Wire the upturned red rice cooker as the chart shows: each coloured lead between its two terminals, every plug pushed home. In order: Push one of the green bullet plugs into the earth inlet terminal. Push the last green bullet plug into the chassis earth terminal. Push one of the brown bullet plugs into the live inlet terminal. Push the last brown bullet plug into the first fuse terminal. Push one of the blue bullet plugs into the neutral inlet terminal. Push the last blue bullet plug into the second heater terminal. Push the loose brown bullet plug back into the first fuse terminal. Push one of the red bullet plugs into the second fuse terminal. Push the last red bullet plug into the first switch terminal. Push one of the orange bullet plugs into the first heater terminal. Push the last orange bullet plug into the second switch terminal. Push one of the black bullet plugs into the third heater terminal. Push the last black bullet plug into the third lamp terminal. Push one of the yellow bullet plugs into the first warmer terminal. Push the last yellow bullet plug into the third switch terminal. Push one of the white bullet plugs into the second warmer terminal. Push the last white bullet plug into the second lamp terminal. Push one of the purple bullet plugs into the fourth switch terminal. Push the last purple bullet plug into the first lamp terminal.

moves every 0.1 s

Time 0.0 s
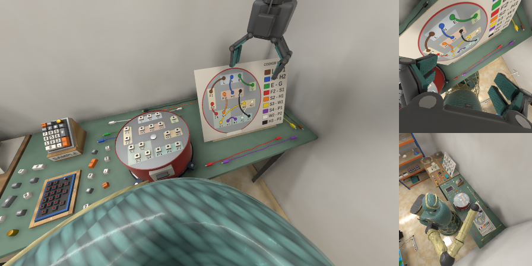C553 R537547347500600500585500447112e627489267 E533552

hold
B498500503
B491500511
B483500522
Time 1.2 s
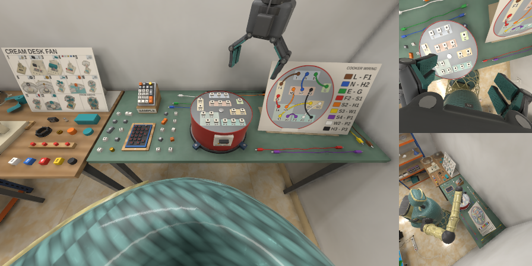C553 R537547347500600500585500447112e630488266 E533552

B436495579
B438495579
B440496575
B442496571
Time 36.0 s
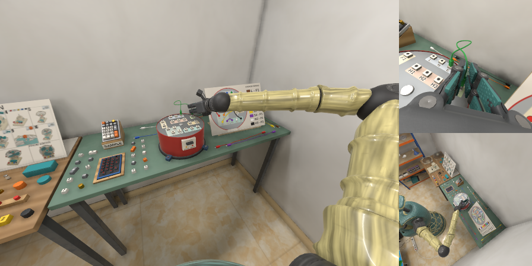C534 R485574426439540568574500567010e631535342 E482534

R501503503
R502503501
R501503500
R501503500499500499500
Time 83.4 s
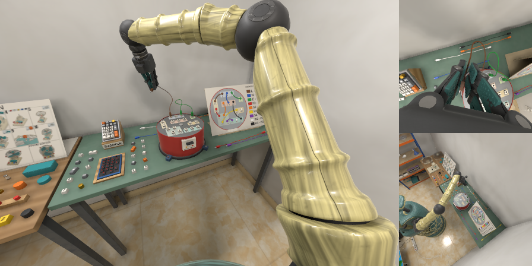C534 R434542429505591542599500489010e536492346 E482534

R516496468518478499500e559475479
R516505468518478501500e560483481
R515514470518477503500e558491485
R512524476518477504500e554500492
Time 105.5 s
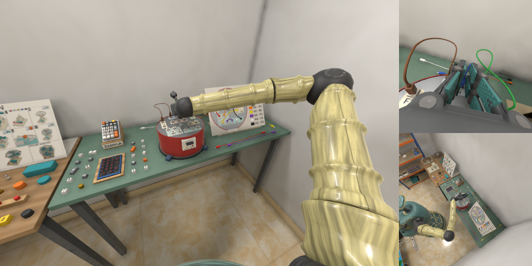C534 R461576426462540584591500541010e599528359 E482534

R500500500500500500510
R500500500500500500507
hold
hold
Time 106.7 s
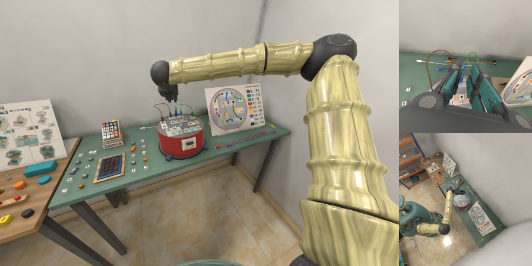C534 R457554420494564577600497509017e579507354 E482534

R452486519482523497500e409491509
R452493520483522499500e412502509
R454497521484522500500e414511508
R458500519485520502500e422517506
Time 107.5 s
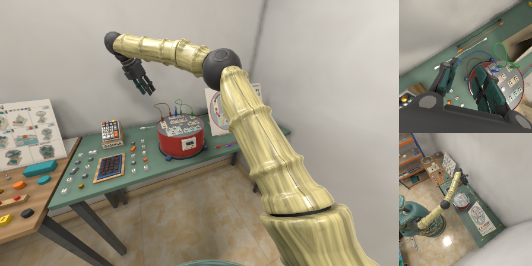C534 R421552435524592530588493453040e510518357 E482534

R473539513494522518500
R487549508493522519500e508532518
R497556504489522517500e520535522
R502559501486519513500e518536522
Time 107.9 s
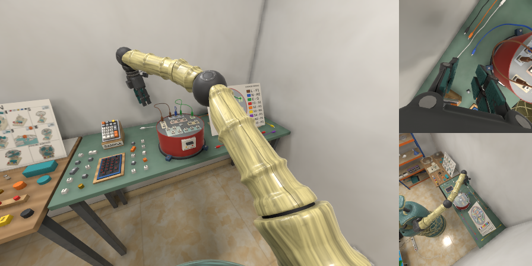C534 R413572438507599511567504426040e506532363 E482534

R502560500486514506500e506538516
R507557502488508500500e499537510
R519551509490503497500e501532508
R533540514493501496500e509525510
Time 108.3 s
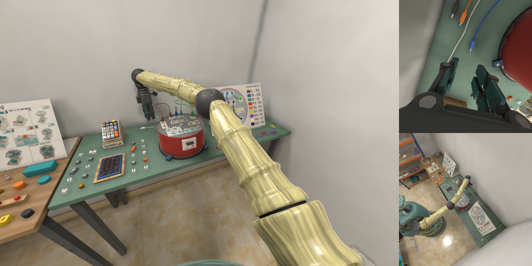C534 R417596440505600492557491418040e508548369 E482534

R540527518495500497500
R537517515497500498500
R528509512
R518506507500500499500
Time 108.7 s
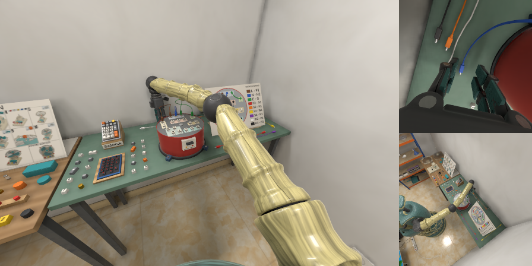C534 R432605447508599487556485418040e515552372 E482534

R508503503
hold
R500499500
hold
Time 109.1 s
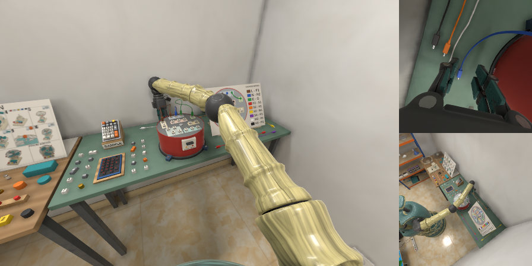C534 R434606448508599487556485418040e517552373 E482534

hold
hold
R500502500
R500504500
R500506500
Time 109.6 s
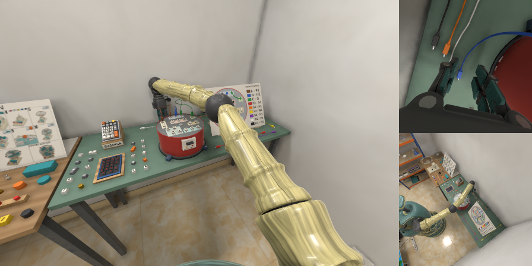C534 R434607448508599487556485418040e517553373 E482534

R500505500
R500505500
R500505500
R500506500
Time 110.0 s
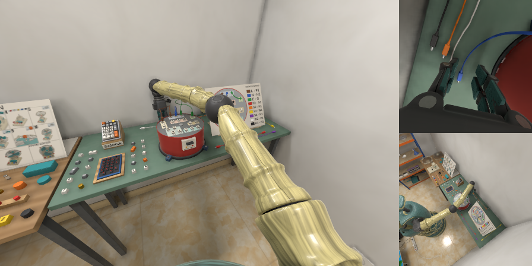C534 R434609448508599487556485418040e517554373 E482534

R500506500e501507502
R500505500500501500500
R500505500
R499505500
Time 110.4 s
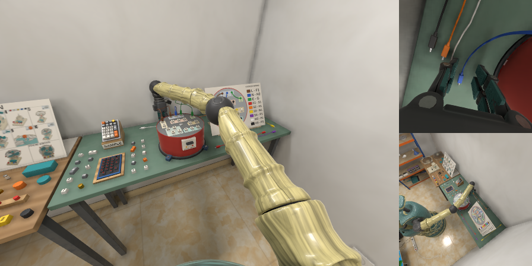C534 R434611448508599487555485418040e517555373 E482534

R499506500
R500506500
R500505500500500499481
R500505500
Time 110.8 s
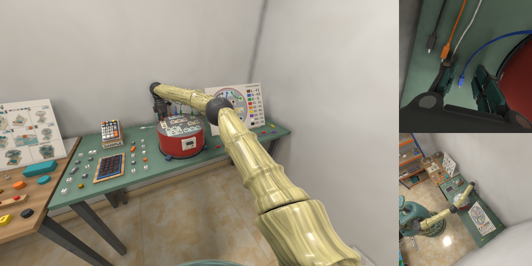C534 R434614448509599487555484418039e517557373 E482534

R499506499
R500505500
R500503500
R500502499
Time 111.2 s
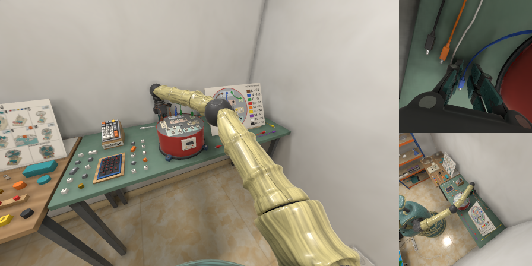C534 R434616448509599487555484418021e517557374 E482534

R500500499
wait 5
R500500500500500500488
hold
R500499500
hold
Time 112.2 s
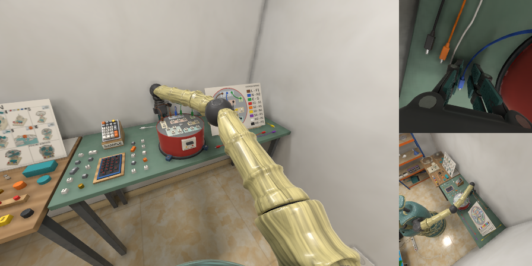C534 R434616448509599487555484418021e517557374 E482534

hold
hold
hold
hold
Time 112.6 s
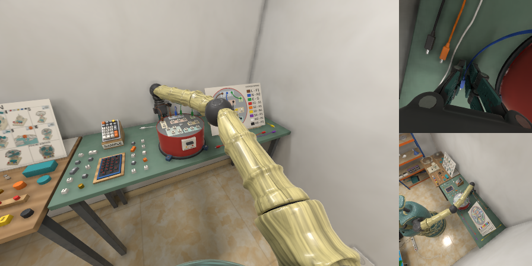C534 R434616448509599487555484418011e517557373 E482534

hold
R500500500500500500497
hold
hold
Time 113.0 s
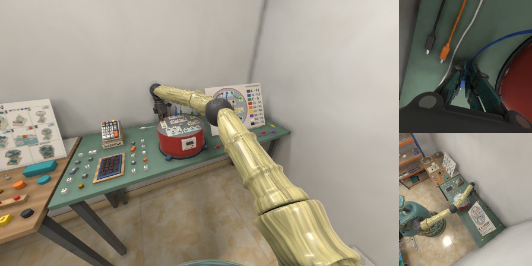C534 R434616448509599487555484418010e517557374 E482534

R500485499
R499469500501497499500
R498453500506489495500
R496447501511481490500e487466488
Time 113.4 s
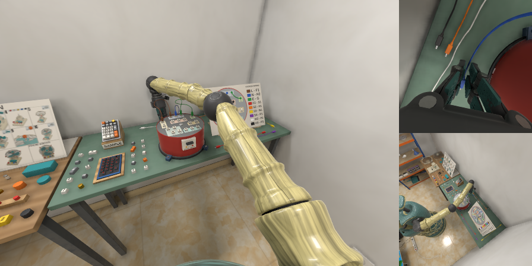C534 R433601448514599494563486423010e515550371 E482534

R495443501513477489500e490463487
R495444500514477489500e496462487
R497444499515477490500e506458487
R499444496515476491500e516456487
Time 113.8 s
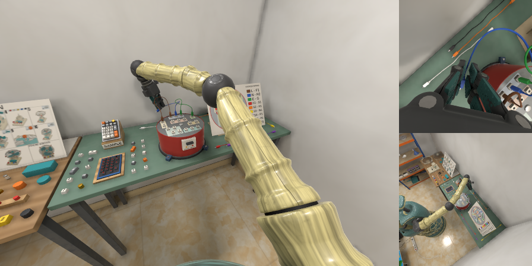C534 R432577448526594522584489447010e514534366 E482534

R504444492516477493500e530454488
R509448487517478495500e543455488
R517454480517477496500e557455487
R523462474516478497500e566461486
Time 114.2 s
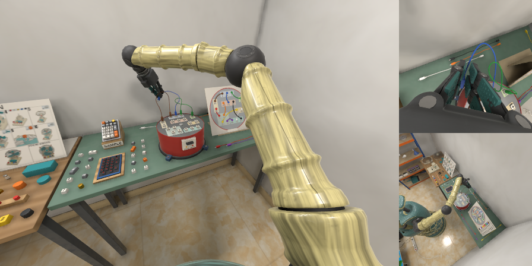C534 R437556441520582554597492476010e531514361 E482534

R529473469516479499500e575470486
R533484467515479500500e578480486
R536495465515479502500e582489486
R538503463516479503500e585499486
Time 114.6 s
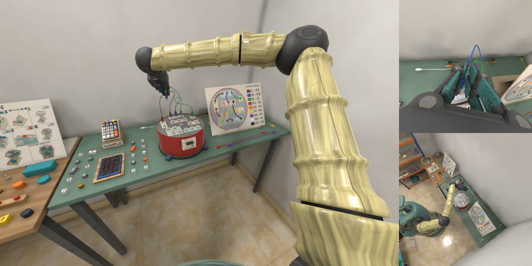C534 R452550427498565576600496506010e565504355 E482534

R537514463516479504500e583513488
R534525466515479505500e580526490
R526533475513481506500e566534495
R517536483511483506500e552538500
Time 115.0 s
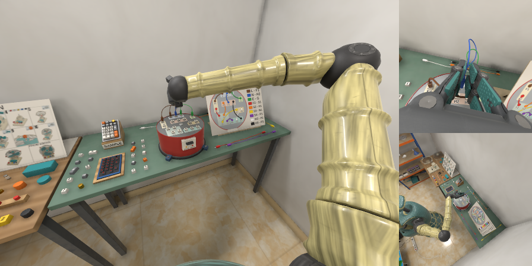C534 R465560414470546584594499534010e597513351 E482534

R508533491507489504500
R504527497503495502500
R500515500
hold
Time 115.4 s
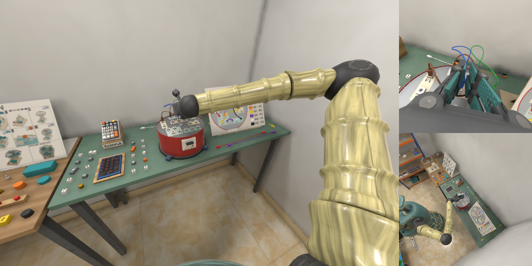C534 R467570412462541583591500541010e606522353 E482534

R500500500
R500500500
hold
hold
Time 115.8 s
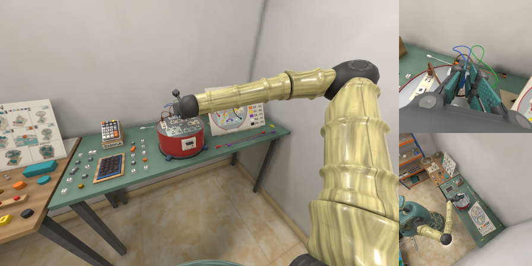C534 R467570412462541583591500541010e606522353 E482534

hold
hold
R497505506
R495510512
R496512509
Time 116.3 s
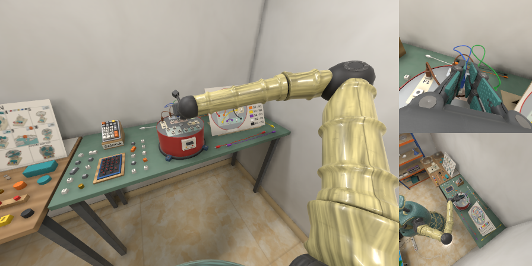C534 R465572415462541583591500541010e604523354 E482534

R500509501
R502504496
R502502495
R502503493
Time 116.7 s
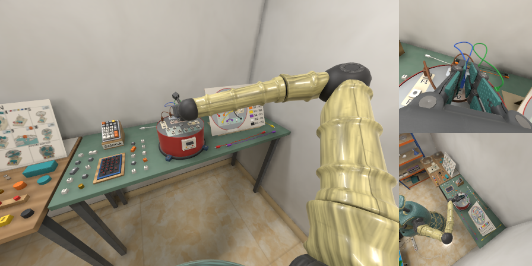C534 R466574415462540584591500541010e604524355 E482534

R503503492
R503504493
R502506494499500499495
R501507496
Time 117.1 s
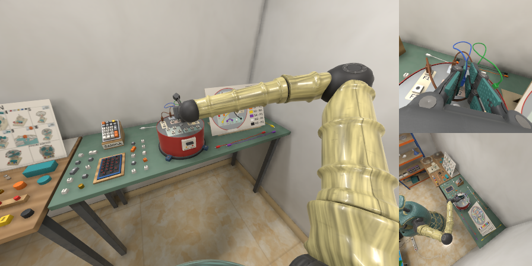C534 R467574413462540584591500541010e605524354 E482534

R500508498
R500509500498500500500
R500510500
R499510500
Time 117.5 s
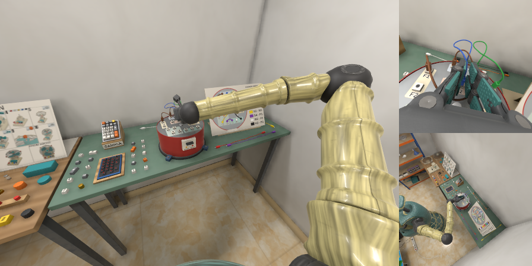C534 R467576413462540584591500541010e605525355 E482534

hold
R499504500
R500502500
R500501500
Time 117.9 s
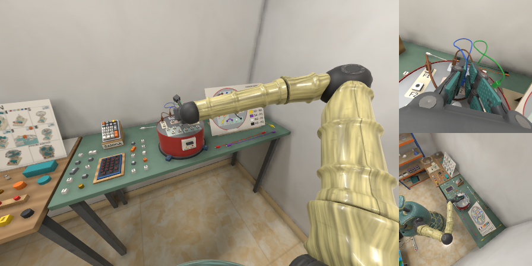C534 R467576413462540583591500541010e605525355 E482534

hold
hold
R499501499499500499510
R499501499499500499507
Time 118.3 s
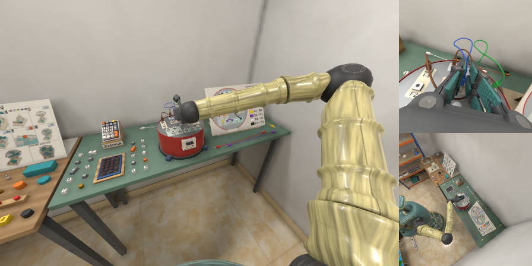C534 R467576413463541583591500541018e605525355 E482534

R500501499500500500500
R500500500
hold
hold
hold
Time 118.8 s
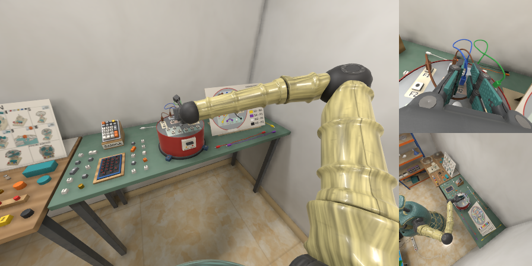C534 R467576413463541583591500541017e605525355 E482534

hold
hold
hold
hold
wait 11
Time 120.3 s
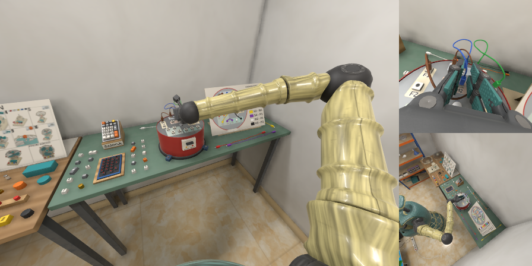C534 R467576413463541583591500541017e605525355 E482534

hold
hold
R502493495499500499500
R505481487498500499500
R510467477496500498500
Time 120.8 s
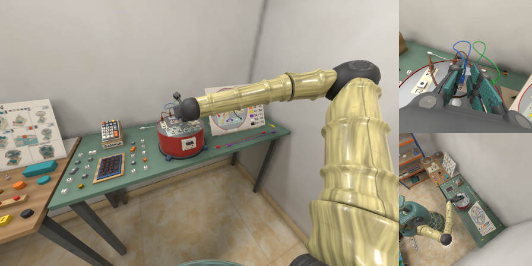C534 R468571409463543582591500541017e606522352 E482534

R515458470494500498500e519480476
R518458468494500498500
R520463469494500497500
R519468472495500498500
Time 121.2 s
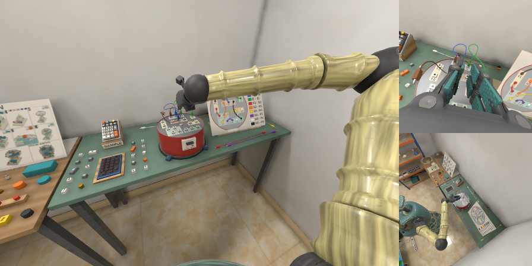C534 R476554396464551579591500541017e615514342 E482534

R513477480497500498500
R507489490498500498500
R503496496
R500498499499500500500
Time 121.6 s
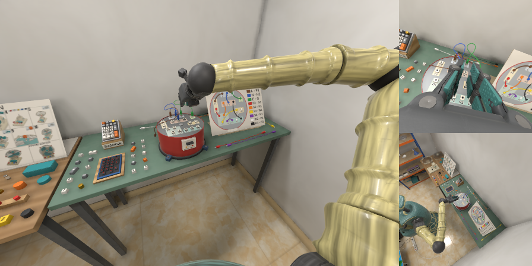C534 R479550392465553577591500541017e619512337 E482534

hold
hold
hold
hold
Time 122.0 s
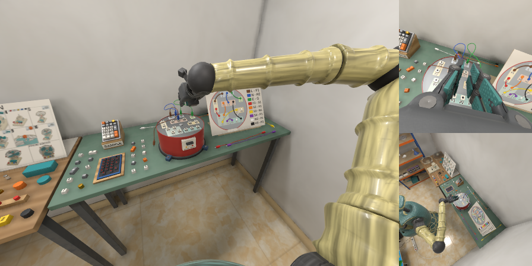C534 R479550392465553577591500541017e619512337 E482534

R500500500
hold
hold
hold
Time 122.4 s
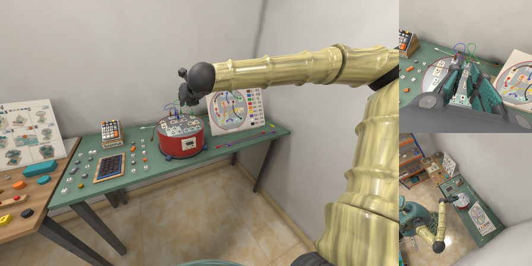C534 R479550392465553577591500541017e619512337 E482534

hold
hold
hold
hold
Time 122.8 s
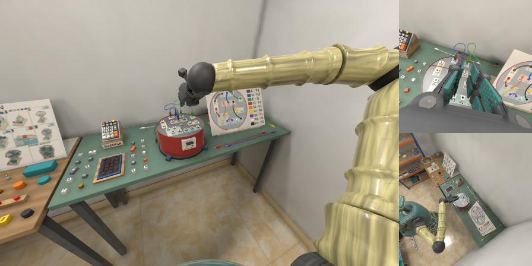C534 R479550392465553577591500541017e619512337 E482534

hold
hold
hold
hold
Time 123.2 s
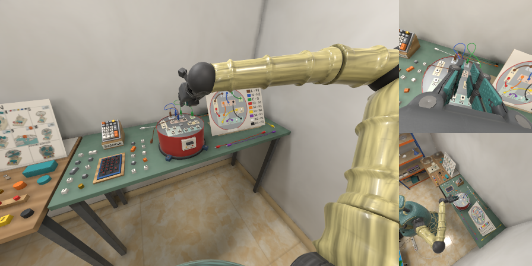C534 R479550392465553577591500541017e619512337 E482534

hold
hold
hold
hold
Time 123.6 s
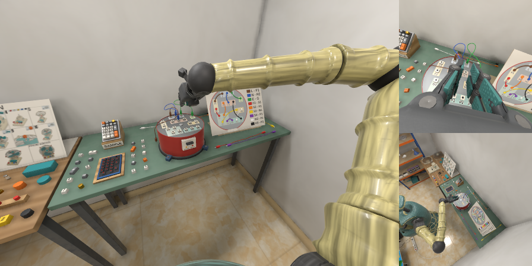C534 R479550392465553577591500541017e619512337 E482534

hold
hold
hold
hold
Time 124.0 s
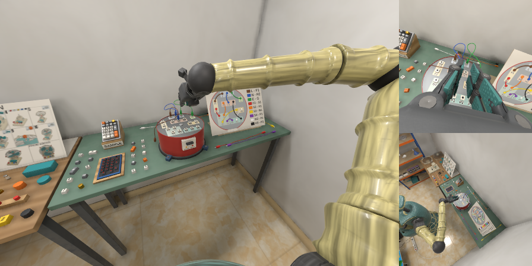C534 R479550392465553577591500541017e619512337 E482534

hold
hold
hold
hold
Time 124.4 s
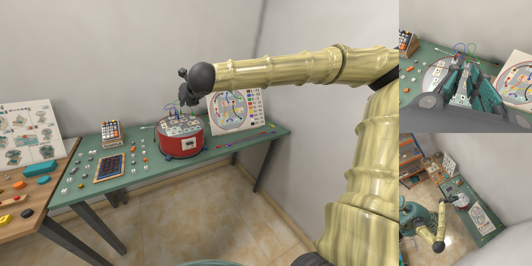C534 R479550392465553577591500541017e619512337 E482534

hold
hold
hold
hold
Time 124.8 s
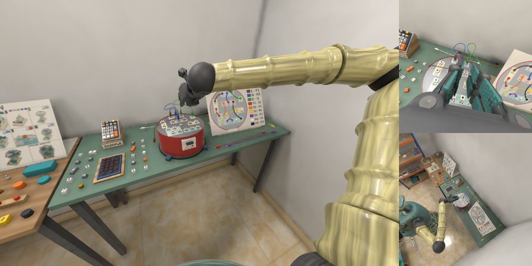C534 R479550392465553577591500541017e619512337 E482534

hold
hold
R491500501497494498506
R480501503493487496500e494503507
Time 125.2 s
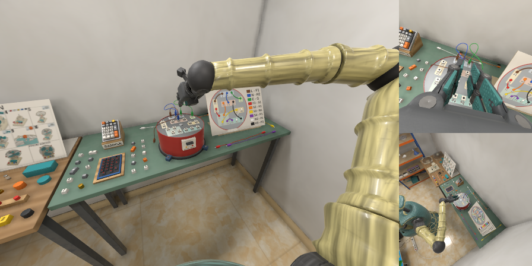C534 R477550392462557573588500547023e619512338 E482534

R471501505490481494500e488503511
R466501505488477492500e482501514
R463501504488475490500e474501519
R462501504489475489500e467502523
